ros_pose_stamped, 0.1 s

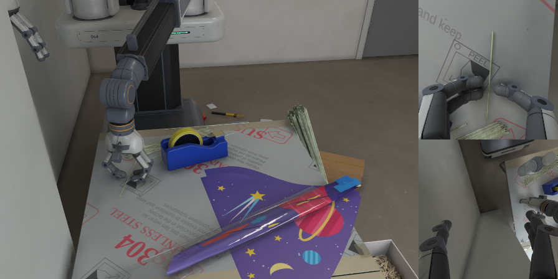R 611 -281 323, 0 0 -100, 19 98 0, 126, tips 0 -75 146, 12 74 147, -12 74 147. L 686 -50 -1, 0 0 -100, -25 -97 0, 15, tips 0 17 129, 12 -15 130, -12 -15 130. Camera 1494 49 626, -83 11 -54, 14 99 0
right_pose: {position: {x: 0.6113, y: -0.2809, z: 0.3234}, orientation: {x: -0.096, y: -0.995, z: -0.002, w: 0.001}}
right_gripper: {position: 0.1261}
right_thumb: {thumb_x: 0.0000, thumb_y: -0.0749, thumb_z: 0.1456}
right_index: {index_x: 0.0115, index_y: 0.0736, index_z: 0.1467}
right_middle: {middle_x: -0.0115, middle_y: 0.0736, middle_z: 0.1467}
left_pose: {position: {x: 0.6865, y: -0.0504, z: -0.0012}, orientation: {x: 0.992, y: -0.126, z: -0.002, w: 0.001}}
left_gripper: {position: 0.0148}
left_thumb: {thumb_x: 0.0000, thumb_y: 0.0168, thumb_z: 0.1292}
left_index: {index_x: 0.0115, index_y: -0.0151, index_z: 0.1302}
left_middle: {middle_x: -0.0115, middle_y: -0.0151, middle_z: 0.1302}

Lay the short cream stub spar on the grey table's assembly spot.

left_pose: {position: {x: 0.6857, y: -0.0502, z: -0.0046}, orientation: {x: 0.992, y: -0.126, z: -0.001, w: 0.001}}
left_gripper: {position: 0.0152}
left_thumb: {thumb_x: 0.0000, thumb_y: 0.0170, thumb_z: 0.1294}
left_index: {index_x: 0.0115, index_y: -0.0154, index_z: 0.1304}
left_middle: {middle_x: -0.0115, middle_y: -0.0154, middle_z: 0.1304}
